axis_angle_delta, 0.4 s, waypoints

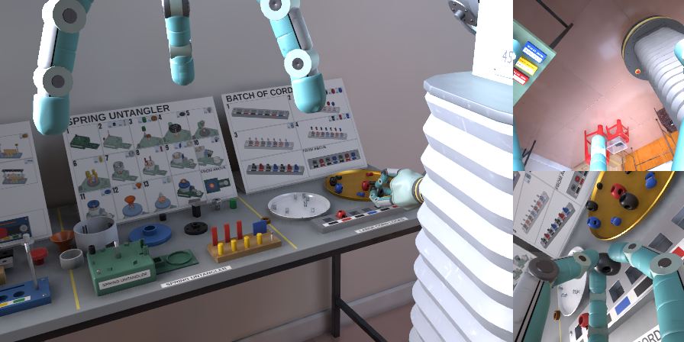R 83 -519 68, 27 -92 -30, -8 29 -95, 15, tips 0 -8 146, 17 10 147, -17 9 147. L 538 262 496, 0 0 -100, 0 -100 0, 142, tips 0 82 147, 71 -41 147, -71 -41 147. Base. Camera 536 581 553, -12 -93 -34, -99 15 -5

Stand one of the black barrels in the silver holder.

right position: -0.1 -0.1 -0.1; rotation: 0.16 -0.06 0.99 3.8; gripper: 0.0; thumb: 0.0 0.2 -0.1; index: -0.7 -0.2 -0.3; middle: 0.7 -0.2 -0.3
left position: 0.0 0.0 0.0
base: 0.0 0.0 0.0
